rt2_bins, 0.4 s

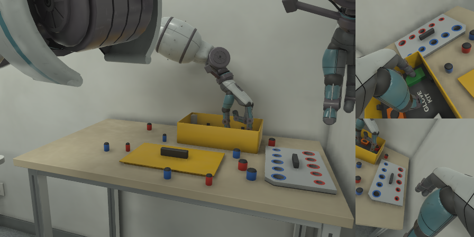R 445 -464 237, 0 0 -100, 100 0 0, 119, tips 21 -14 152, 30 130 154, 6 130 155. L 746 -116 67, -17 11 -98, -21 97 15, 23, tips 21 -43 154, 29 -118 155, 9 -55 92. Base. Camera -178 -529 351, 79 56 -25, 58 -81 2

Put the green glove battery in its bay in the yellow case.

0 128 128 128 128 128 128 0 128 128 128 128 128 128 128 128 128 112 131 121 128 128 128 204 128 128 128 128 128 128 128 128 128 128 128 128
